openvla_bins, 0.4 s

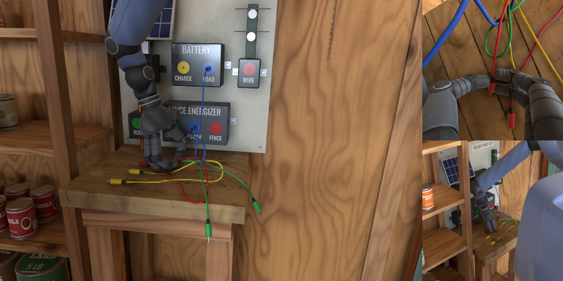R -106 70 833, 32 92 22, -56 38 -74, 5, tips 0 -16 158, 15 10 159, -15 13 160. Camera 1093, 2 -96 -29

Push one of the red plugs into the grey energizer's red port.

128 126 127 128 128 128 0 128 128 128 128 128 128 128 128 128
